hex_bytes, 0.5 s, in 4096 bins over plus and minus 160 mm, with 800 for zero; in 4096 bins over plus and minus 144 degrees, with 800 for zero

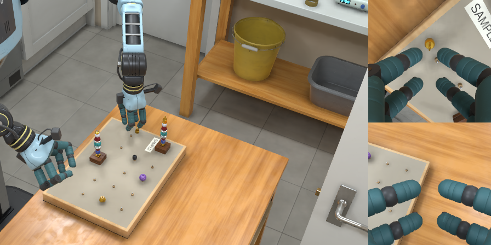R -191 984 879, 71 70 -7, -9 0 -100, 14, tips 19 -15 109, 19 15 109, -19 15 109, -19 -15 109. L -66 1127 1239, 0 100 0, 42 0 -91, 14, tips 19 15 131, 19 -15 131, -19 -15 131, -19 15 131. Base. Camera 2086, 6 67 74, 100 -8 0

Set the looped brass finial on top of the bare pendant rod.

8057FD800800800800DFF8008008008008008008008008008008008007F67F3919800800800E01800800800800800800800800800800800800800800800
